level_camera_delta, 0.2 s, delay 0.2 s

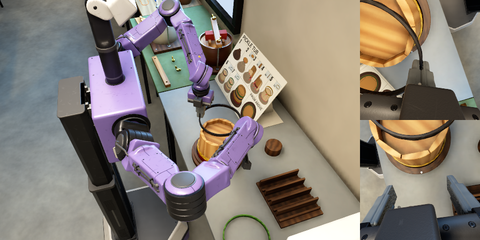R 153 898 670, -10 93 34, 96 0 29, 93. L 43 893 868, 0 100 1, -93 0 37, 4. Base. Camera 1084, -4 73 68, 100 5 0

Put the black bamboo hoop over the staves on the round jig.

R500500500 L501504473499523500496 B500500500
